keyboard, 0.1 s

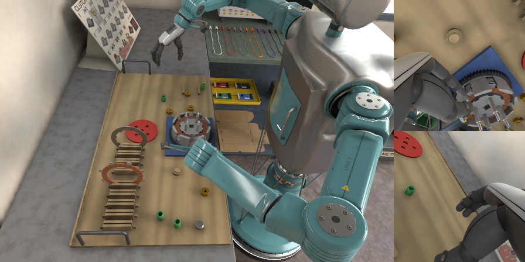R -65 581 945, 0 100 0, -89 0 -46, 79, tips 15 0 124, 24 94 125, 6 94 125. L 37 612 546, -5 18 98, -11 -98 18, 4, tips 15 -33 124, 15 -61 126, 6 -44 73. Base. Camera 1552, 6 72 69, 100 -8 0

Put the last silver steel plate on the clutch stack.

L> a2 r12 s2 k1
